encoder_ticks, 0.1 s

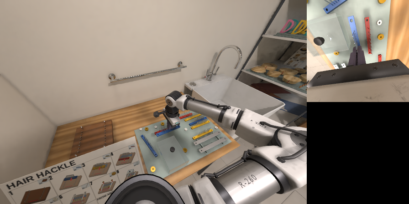R joints 88 104 -96 124 98 -77 -69, 600 -179 886, 1 -1 -100, 97 23 1, 2. Torso joints 619. Base. Camera 252 -15 1418, 74 -14 -66, -18 -98 0
3047,3235,955,3459,3165,1173,1267,2,619,0,0,2048

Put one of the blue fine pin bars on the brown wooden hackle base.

2978,3251,973,3471,3186,1168,1348,0,619,0,0,2048
